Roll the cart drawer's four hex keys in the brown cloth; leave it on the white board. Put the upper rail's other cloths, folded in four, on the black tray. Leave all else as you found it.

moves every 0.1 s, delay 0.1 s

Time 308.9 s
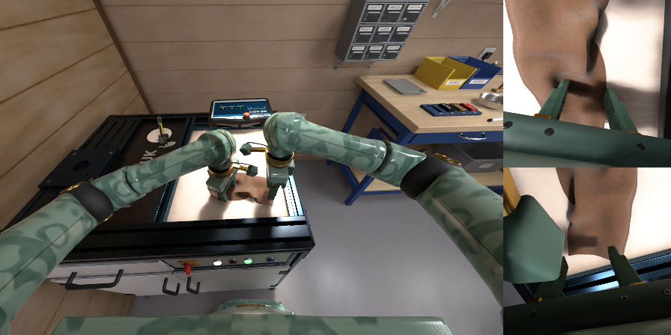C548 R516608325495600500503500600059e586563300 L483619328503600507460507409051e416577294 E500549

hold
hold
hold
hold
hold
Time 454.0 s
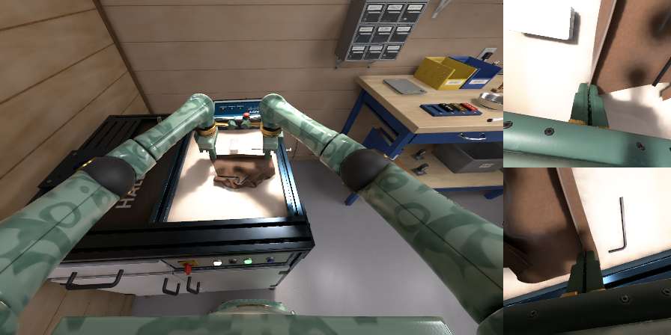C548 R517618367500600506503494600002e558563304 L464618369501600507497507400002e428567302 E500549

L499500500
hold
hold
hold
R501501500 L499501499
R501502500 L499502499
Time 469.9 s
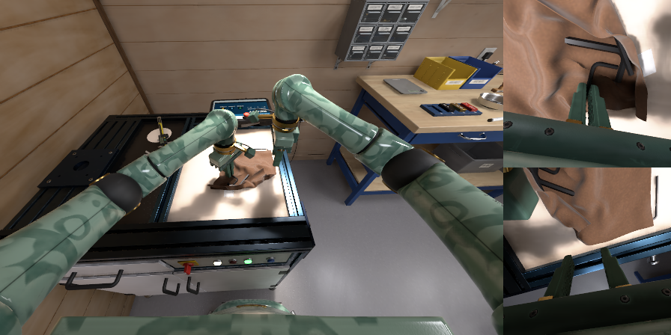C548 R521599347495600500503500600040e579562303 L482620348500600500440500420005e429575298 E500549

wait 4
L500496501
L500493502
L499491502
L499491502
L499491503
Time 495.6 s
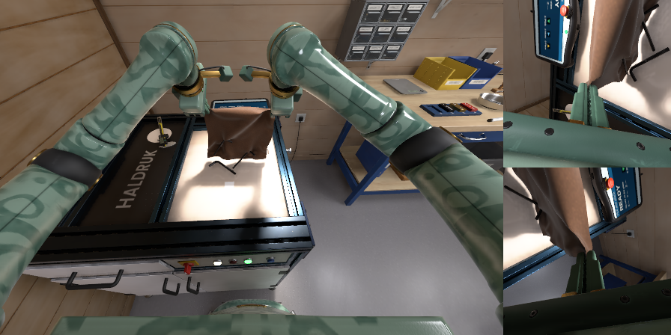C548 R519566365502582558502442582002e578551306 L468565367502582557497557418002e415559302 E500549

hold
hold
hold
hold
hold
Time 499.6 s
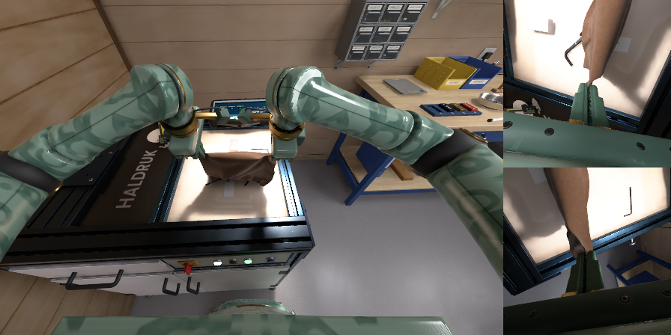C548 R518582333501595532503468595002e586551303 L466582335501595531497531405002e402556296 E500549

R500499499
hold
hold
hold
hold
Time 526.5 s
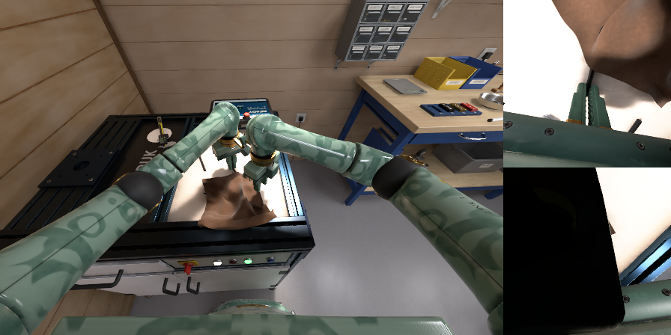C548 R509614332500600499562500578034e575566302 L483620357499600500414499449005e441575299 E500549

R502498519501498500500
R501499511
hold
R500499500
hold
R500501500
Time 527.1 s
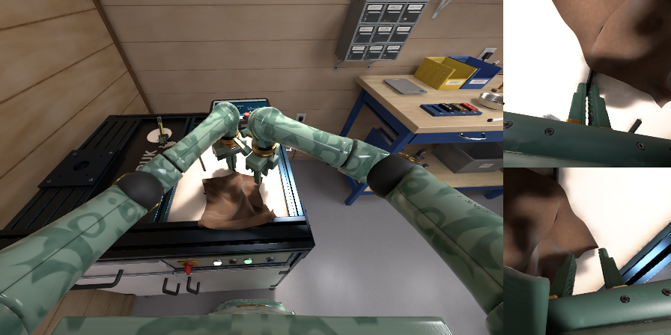C548 R510613338500600500560500580034e572565303 L483620357499600500414500449005e441575299 E500549

R499505503499499501500
R499510505e494510497
R498512506499500501500
R498513506498500501500
R499509504
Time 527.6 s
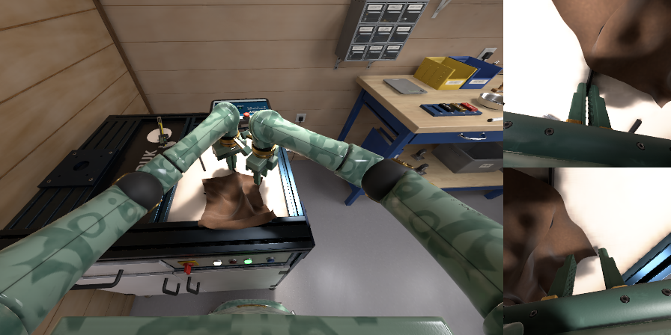C548 R509617340499600498560502580034e570568302 L483620357499600500414499449005e441575299 E500549

R500506501
R500504500
R500503499
hold
R500501499
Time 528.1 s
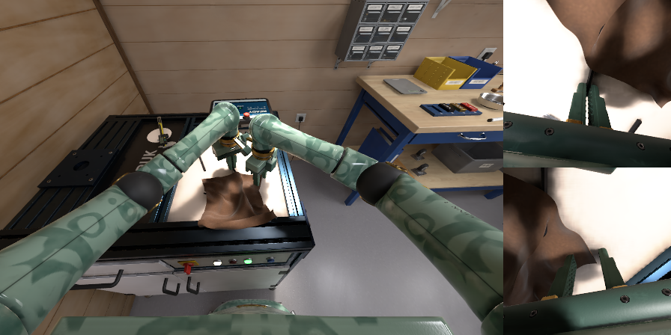C548 R509621342499600497560503580034e569570301 L483620357499600500414500449005e441575299 E500549

hold
hold
R500501498500500500497
R499501498
R499501498500501500496
R498501497500500500492
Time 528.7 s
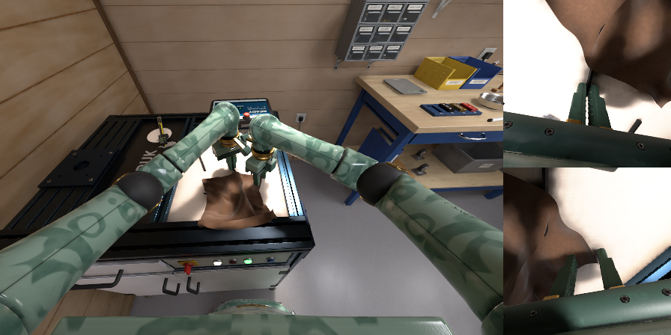C548 R509621341498600498560503580027e569570301 L483620357499600500414499449005e441575299 E500549

R499501497500500500500
R499501497500500500497
R499501497
R499501497500500500496
R498501497
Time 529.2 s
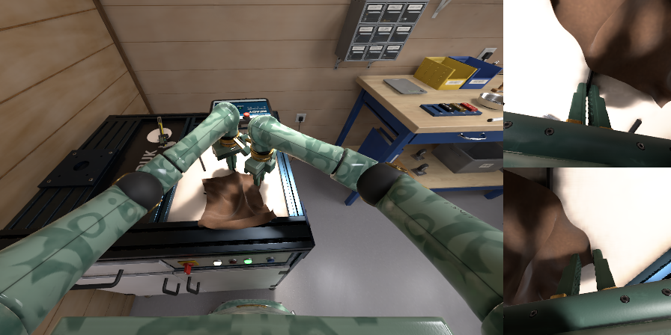C548 R508621340498600498560503580016e569570301 L483620357499600500414500449005e441575299 E500549

R499501498500500500496
R499501498
R499501498500500500497
R498501497
R498501497500500500497
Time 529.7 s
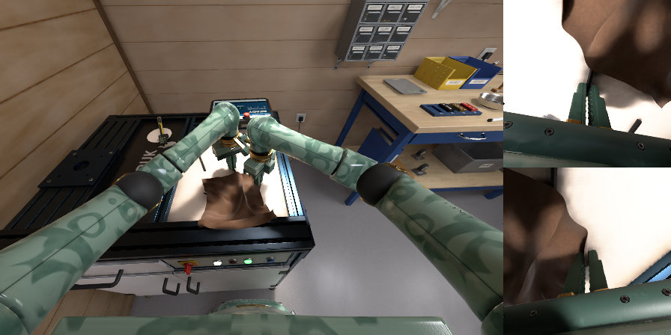C548 R507621339498600498560503580008e569570301 L483620357499600500414500449005e441575299 E500549

R499501497
R499501497
R499501497
R499501497
R499501498
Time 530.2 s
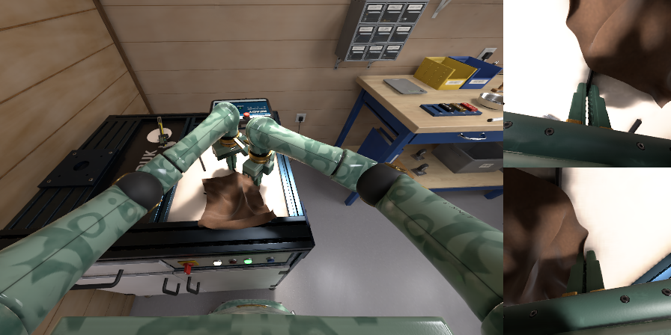C548 R507620338498600498560503580002e569570301 L483620357499600500414500449005e441575299 E500549

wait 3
R501499500
R503498502501500499500
R504496503502500498500
R504496502
R505497503501500499500
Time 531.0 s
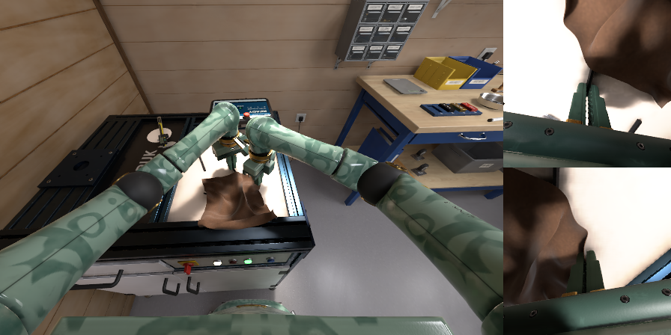C548 R507620339500600499560501580002e569570301 L483620357499600500414499449005e441575299 E500549

R505498503
R506499503
R506499503
R506499504
R506499504
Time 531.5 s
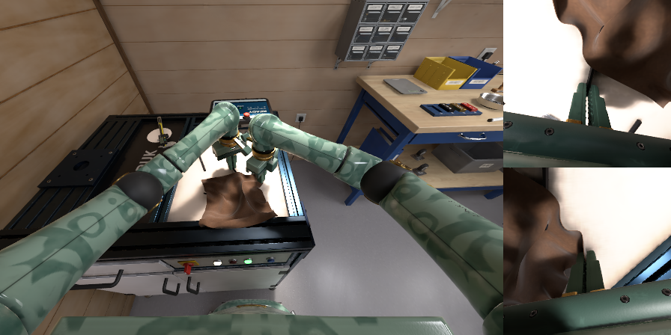C548 R510619341500600500560500580002e571569301 L483620357500600500414500449005e441575299 E500549

R506498503
R505498503
hold
hold
hold
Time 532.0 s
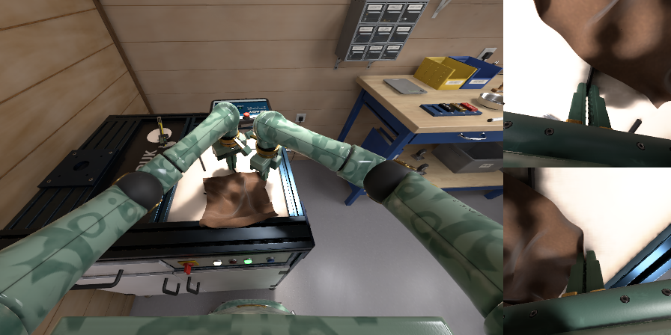C548 R513618343501600500560500580002e572568301 L483620357499600500414499449005e441575299 E500549

hold
R502500500 L498499498
R503499502 L496499497
R503499502 L495499497
R503500502 L495500497
R504500502 L495500497
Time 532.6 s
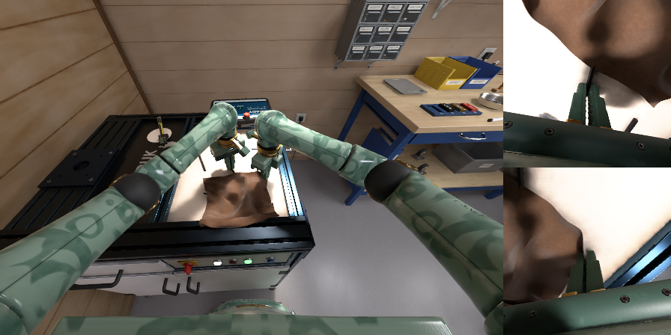C548 R514618343501600500560500580002e572568301 L482619356499600500414500449005e439576299 E500549

R504499502 L495499497
R504499502 L495499497
R504500502 L494499497e497504497
R504500502 L495499497
R503500501 L496500497
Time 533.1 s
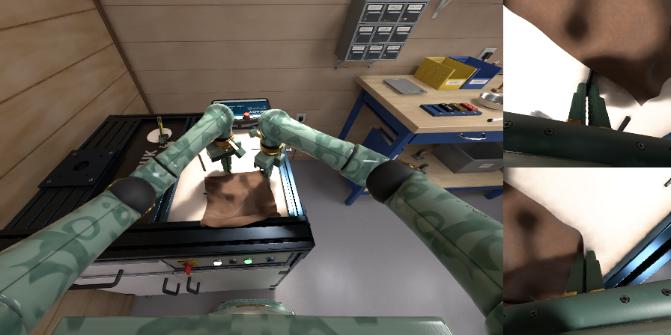C548 R516619345501600500560500580002e573568301 L479620355500600500414500449005e436578298 E500549

L497500498
R500499500
hold
L500499500
hold
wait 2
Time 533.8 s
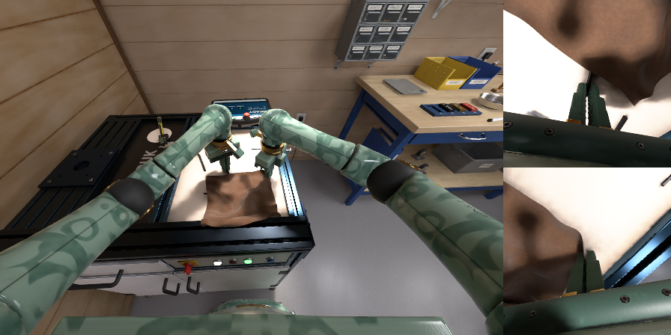C548 R517619345501600500560500580002e574568301 L478620354499600500414499449005e435578297 E500549

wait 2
L498499504
L496499509
L496499511
L496499511
L495499511
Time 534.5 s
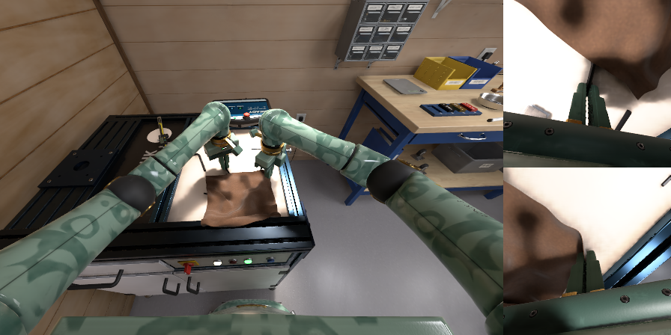C548 R517619345501600500560500580002e574568301 L476620358499600500414499449005e436576298 E500549

L495499511
L495499511
L496499511
L496499511
L496499512
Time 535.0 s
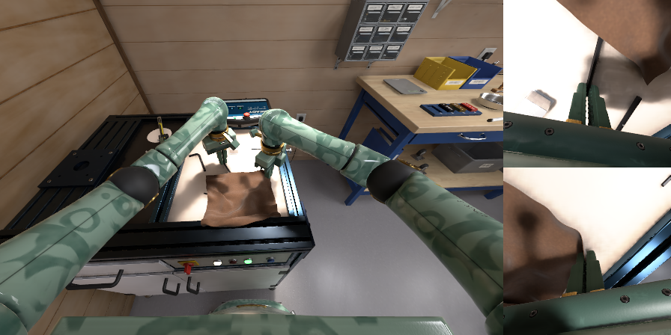C548 R517619345501600500560500580002e574568301 L474620364500600500414499449005e439572301 E500549

L495499512
L496499511
L496499511
L496499511
L497499506
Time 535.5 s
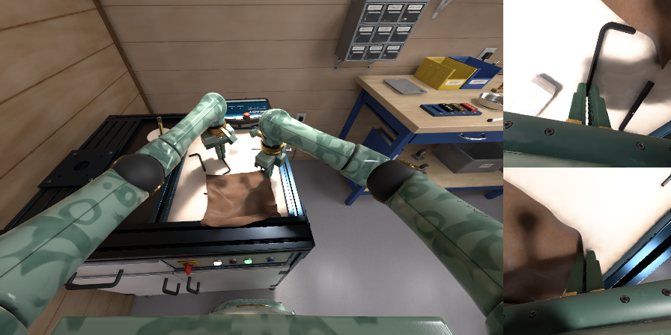C548 R517619345501600500560500580002e574568301 L472620370500600500414499449005e444565304 E500549

hold
hold
hold
hold
L497494499500502500500
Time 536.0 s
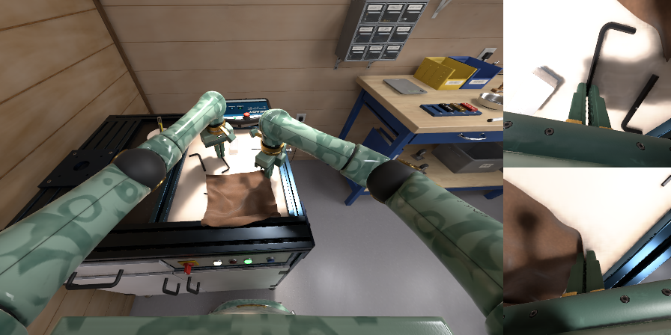C548 R517619345501600500560500580002e574568301 L471619373499600500414500449005e445563305 E500549

L494489497500504500500
L492488496500505500500
L491489496500505500500
L486493491499508499500
L481498486499513499500
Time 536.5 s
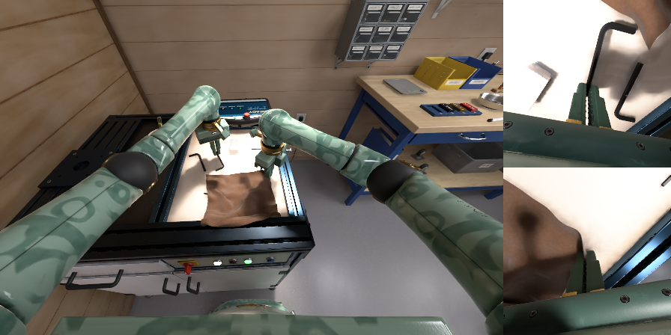C548 R517619345501600500560500580002e574568301 L467615372499600501410500456005e440565304 E500549

L477500483499515500500
L477499483499515500500
L477500483499515500500
L477500483499514500500
L477500483499514500500
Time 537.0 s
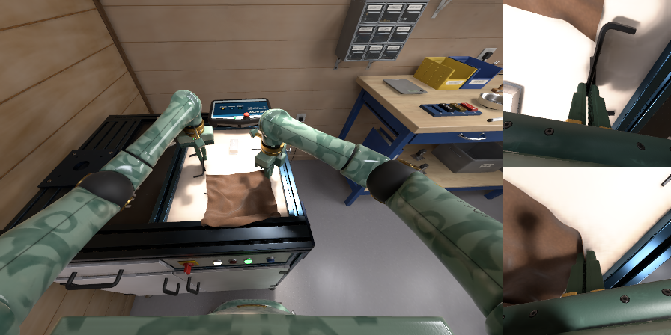C548 R517619345501600500560500580002e574568301 L454614362500600500401500484005e425573299 E500549

L479500484499514500500
L486503489500510500500
L494507495500505500500
L498509497499502500500
L499507497500502500500
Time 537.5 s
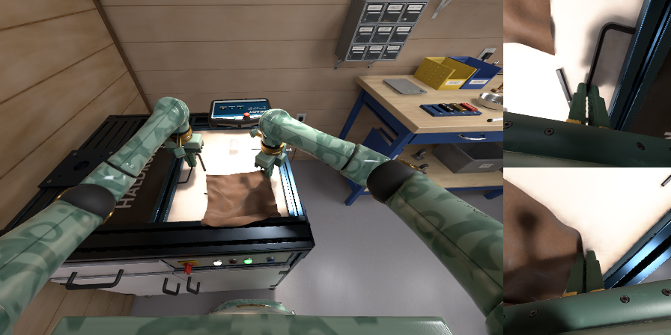C548 R517619345501600500560500580002e574568301 L447616357500600500400500501005e416577293 E500549

L499505498
L499504499
L500504500
L500504500
hold
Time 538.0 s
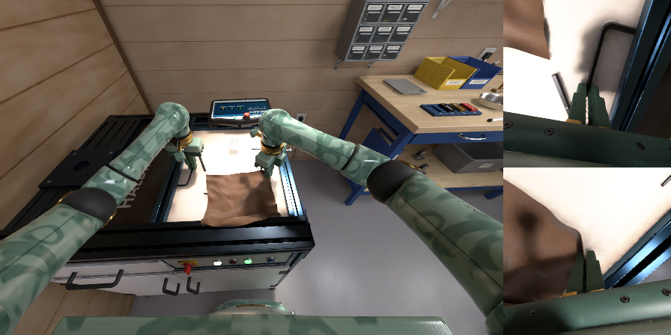C548 R517619345501600500560500580002e574568301 L446619356500600500400500503005e416579292 E500549

hold
hold
L500499499500500500510
L500499499500500500503
hold
L500500500500500500507
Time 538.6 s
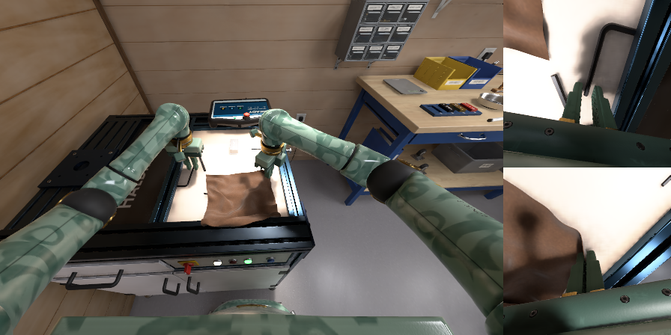C548 R517619345501600500560500580002e574568301 L446620356500600500400500503007e415579292 E500549

hold
hold
L501494499500499500500
L501485498500497500500
L502484495500493500500
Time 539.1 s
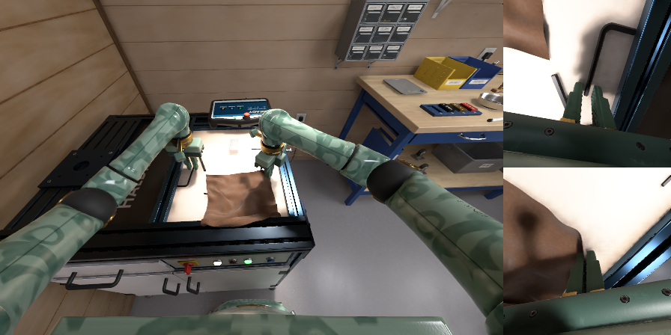C548 R517619345501600500560500580002e574568301 L446619356500600500400500502014e415579292 E500549

L504492490500487500500
L506498488500484500500
L507499487499483500500
L507499487499483500503
L507499487500483500500e495502496
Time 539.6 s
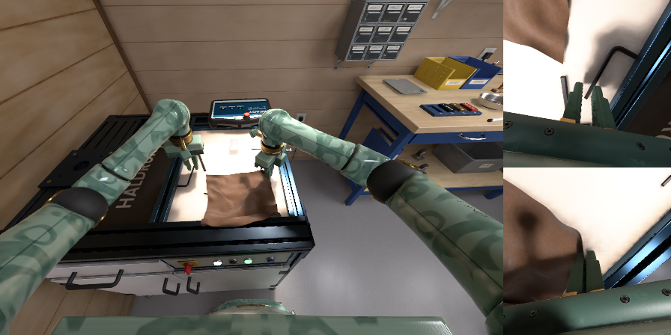C548 R517619345501600500560500580002e574568301 L449615351500600500402500479014e412578291 E500549

L506499487500483500500
L506499487500483500500
L507499487500483500500
L507499487500483499500
L507499487500483499500
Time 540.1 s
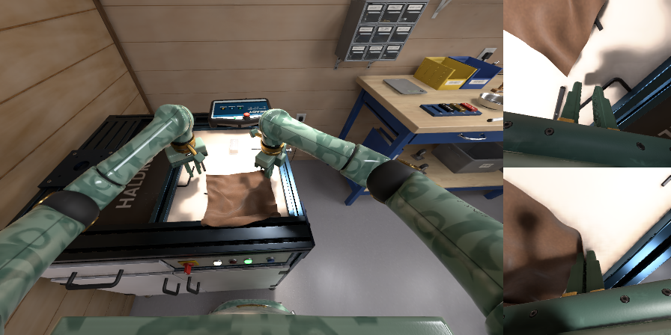C548 R517619345501600500560500580002e574568301 L452615344499600501415500448017e408577290 E500549

L507500487499483500500
L506499487499483500500
L506499487500483500500
L506499487500483500500
L507499487500483500500
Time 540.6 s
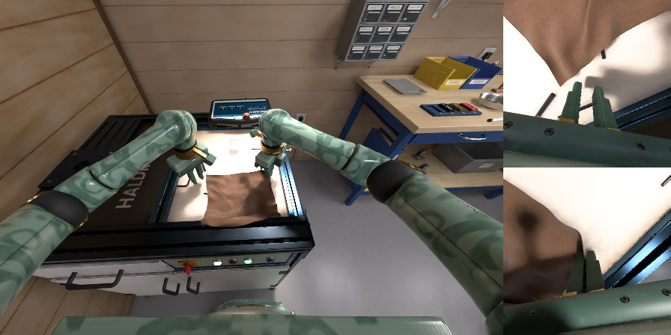C548 R517619345501600500560500580002e574568301 L456614337500600500436500423017e404576289 E500549

L507499487500483500500e497499499
L507499487500483500500e498500499
L507499487499483499500
L506499487499483499500
L504499490500487500500
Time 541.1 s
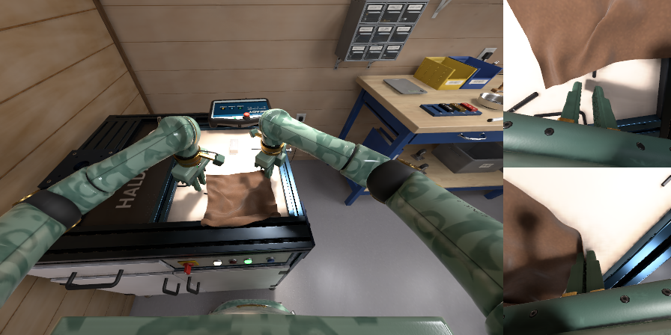C548 R517618345501600500560500580002e574568301 L460614330500600500465500406017e402574288 E500549

L503499495
L501499499500499500500
hold
hold
R503500499 L501502500
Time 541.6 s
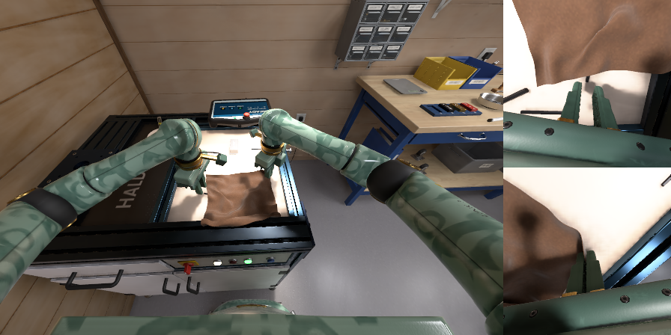C548 R517618345501600500560500580002e574568301 L461614328500600500476500403017e401573288 E500549

R507500498 L501505500500499500500
R508499498 L501506499
R507499498 L500505499500499500500
L500503499
R501500499
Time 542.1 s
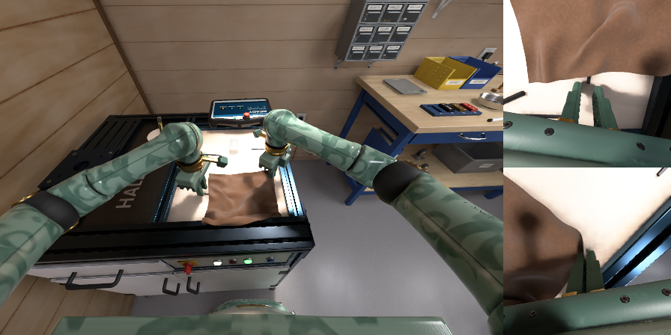C548 R520618345501600500560500580002e577568301 L461617328500600500478500403017e402575288 E500549

hold
hold
hold
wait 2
L501501499500496500500
L502503498500493500497
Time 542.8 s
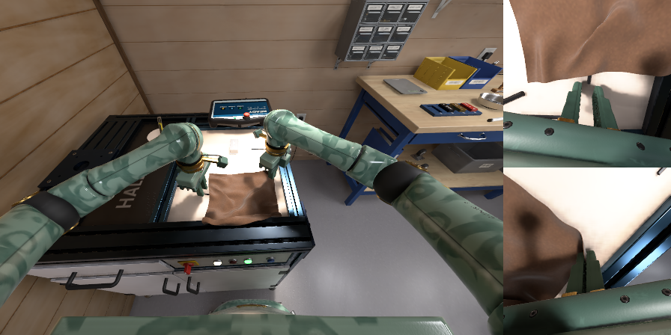C548 R520619345501600500560500580002e577568300 L461617328500600500478500403017e402575288 E500549

L502503498500492500500
L502503498500493500500
L501503499500496500500
L501503499
L500503499
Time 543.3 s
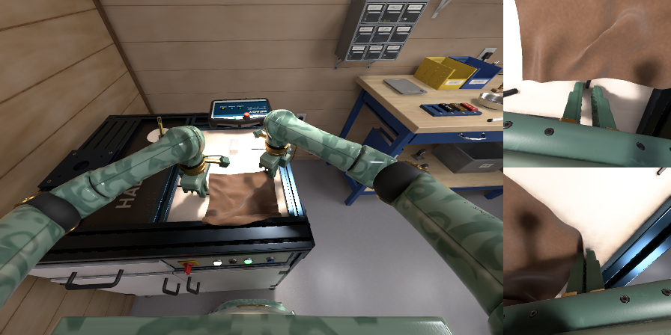C548 R520619345501600500560500580002e577568300 L462619327500600500490500401014e402576287 E500549

L500503500
hold
L500500499
hold
hold
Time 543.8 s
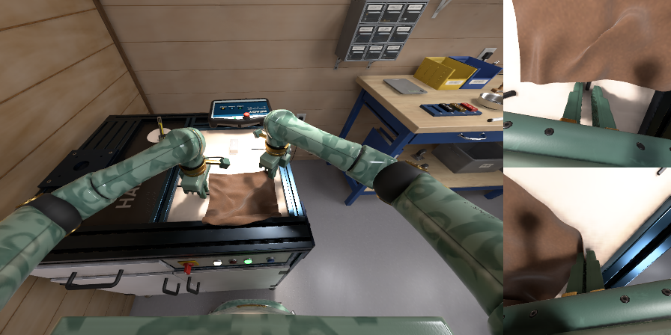C548 R520619345501600500560500580002e577568300 L462620327500600500490500401014e403576287 E500549

hold
L500500500500500500496
hold
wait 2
L500499499500500500497
hold
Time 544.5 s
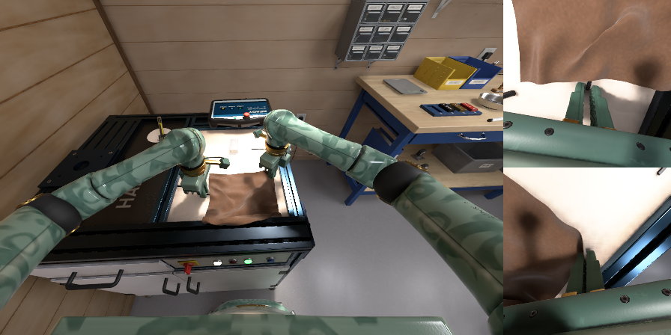C548 R520619345501600500560500580002e577568300 L462620327500600500490500401010e403576287 E500549

hold
L500500500500500500495
hold
hold
hold
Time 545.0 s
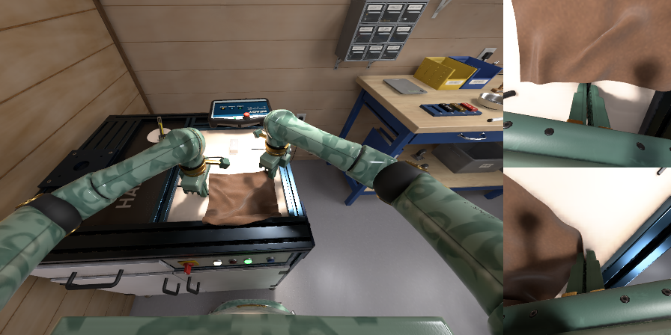C548 R520619345501600500560500580002e577568300 L462620327500600500490500401004e403576287 E500549

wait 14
L498499499500502500500
L495499499500505500500
L493499500500506500500
L493499500500506500500
L494499500500506500500
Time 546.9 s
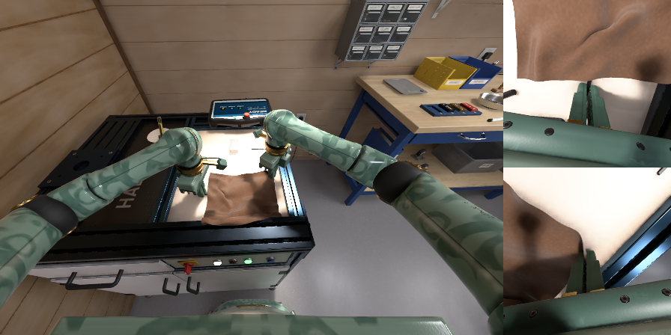C548 R520619345501600500560500580002e577568300 L460620327500600500483500401004e401576286 E500549

L494499500500506500500
L494499500500506500500e498503496
L494499500500506500500
L495499500501506501500
L495499500501506501500
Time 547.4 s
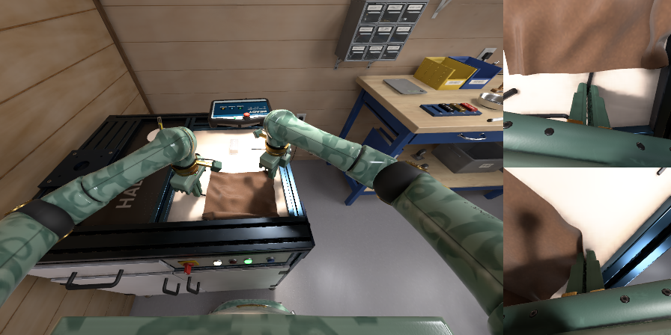C548 R520619345501600500560500580002e577568300 L456620328500600500472500404004e400577284 E500549

L495500500500505500500
L495500501500505499500
L495499501500506500500
L496499500500505500500
L498499500500503500500
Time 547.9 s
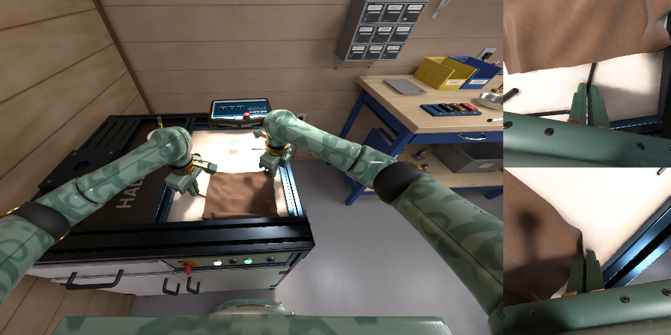C548 R520619345501600500560500580002e577568300 L454620328500600500461500408004e398577283 E500549

L499500500
hold
hold
L496499499
L492499498500501500500
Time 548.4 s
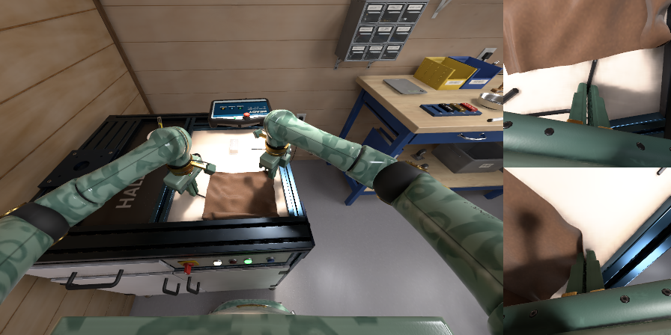C548 R520619345501600500560500580002e577568300 L453620328500600500460500408004e398577283 E500549

L490499497
L490500497500501500500
L490500498500501500500
L490499498500501500500
L490499498500501500500
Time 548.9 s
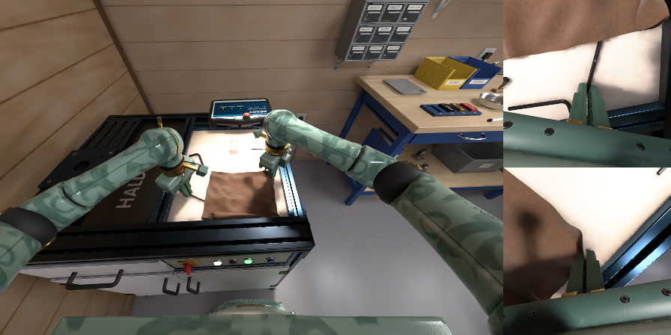C548 R520619345501600500560500580002e577568300 L448620327500600500458500409004e394577280 E500549

L491499498500502500500
L491500498
L490500498
L490499498500501500500
L491499498e496502495
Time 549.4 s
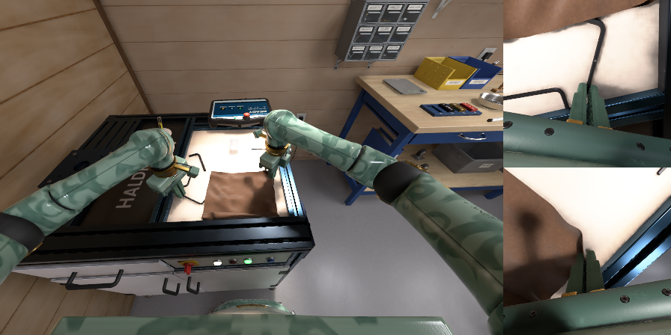C548 R520619345501600500560500580002e577568300 L442620326500600500456500410004e390576277 E500549

L495500499
L498500499
hold
hold
L502499501500507500500
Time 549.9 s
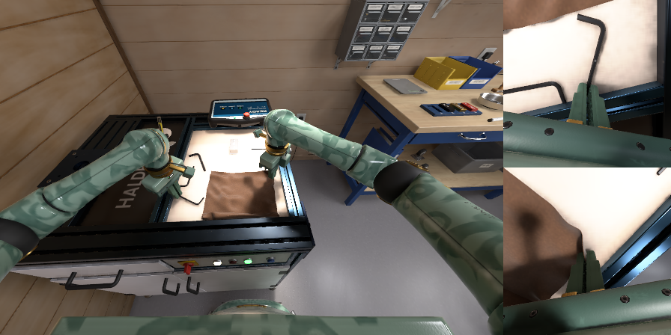C548 R520618345501600500560500580002e577568300 L440619326500600500455500411004e389576275 E500549

L503499502500513500500
L503500502500515500500
L503500501500515500500
L503499501500515500500
L503499502500515500500
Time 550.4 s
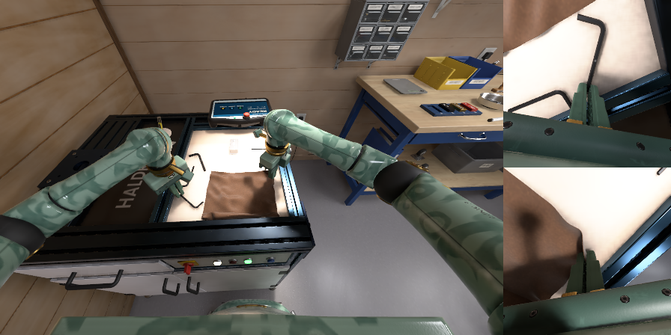C548 R520618345501600500560500580002e577568300 L442619327500600500435500424004e391577276 E500549

L503499502500514500500
L503499501500514500500
L502500500500514500500
L502500500500513500500e505505500
L502500501500513500500
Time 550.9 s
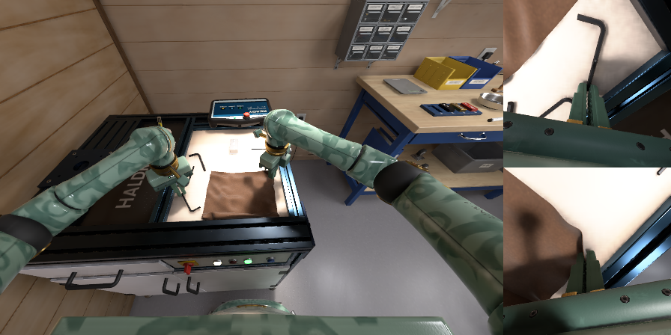C548 R520618345501600500560500580002e577568300 L443619328500600500417500445004e392578277 E500549

L503499501500513500500
L503500500500513500500
L502500500500514500500
L502499500500514500500
L502499501500512500500
